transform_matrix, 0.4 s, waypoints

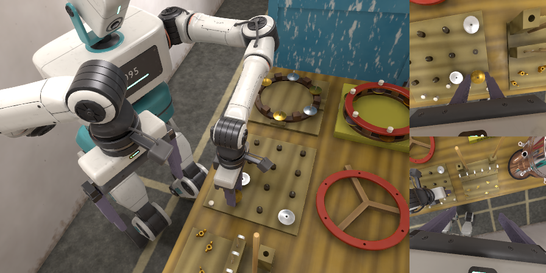R 470 -200 318, 0 0 -100, 0 -100 0, 128. L 481 14 47, 0 0 -100, 37 -93 0, 43. Base. Camera 782 -298 820, -50 41 -76, 72 69 -11
right matrix: 1.000 -0.001 0.000 0.470 -0.001 -1.000 0.001 -0.200 0.000 -0.001 -1.000 0.318; gripper: 0.128
left matrix: 0.930 0.369 0.005 0.481 0.369 -0.930 -0.002 0.014 0.004 0.004 -1.000 0.047; gripper: 0.043
base: 0.000 0.000 0.000

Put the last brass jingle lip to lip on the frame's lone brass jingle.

left matrix: 0.929 0.369 0.004 0.410 0.369 -0.929 -0.002 0.153 0.003 0.003 -1.000 0.068; gripper: 0.040
